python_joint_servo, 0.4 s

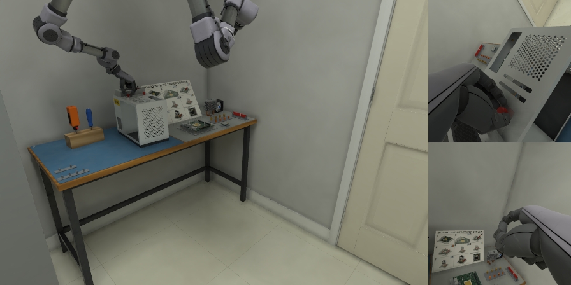R joints -7 21 136 62 -65 -6, 418 -141 1331, 13 60 -79, 75 46 47, 0, tips 33 78 95, 26 110 121, 5 40 64, -11 38 58, -27 36 55. L joints -29 34 103 45 -39 -41, 299 410 1022, 6 16 -99, -80 60 5, 13, tips 15 -33 125, 22 -61 126, 5 -61 125, -11 -40 66, -27 -38 59. Torso joints 802. Base. Camera -707 -829 1353, 78 50 -38, 54 -84 1
right.servo_j([-0.121, 0.368, 2.378, 1.087, -1.140, -0.105])
right.gripper.move(0.000)
right.move_thumb(0.033, 0.078, 0.095)
right.move_index(0.026, 0.110, 0.121)
right.move_middle(0.005, 0.040, 0.064)
right.move_ring(-0.011, 0.038, 0.058)
right.move_little(-0.027, 0.036, 0.055)
left.servo_j([-0.511, 0.588, 1.796, 0.792, -0.675, -0.724])
left.gripper.move(0.013)
left.move_thumb(0.015, -0.033, 0.125)
left.move_index(0.022, -0.061, 0.126)
left.move_middle(0.005, -0.061, 0.125)
left.move_ring(-0.011, -0.040, 0.066)
left.move_little(-0.027, -0.038, 0.059)
torso.move(0.802)
base.move(0.000, 0.000, 0.000)

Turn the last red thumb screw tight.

right.servo_j([-0.121, 0.366, 2.379, 1.086, -1.141, -0.105])
right.move_little(-0.027, 0.035, 0.055)
left.servo_j([-0.511, 0.589, 1.796, 0.792, -0.675, -0.723])
left.gripper.move(0.000)
left.move_thumb(0.015, -0.038, 0.124)
left.move_index(0.020, -0.052, 0.125)
left.move_middle(0.005, -0.055, 0.125)
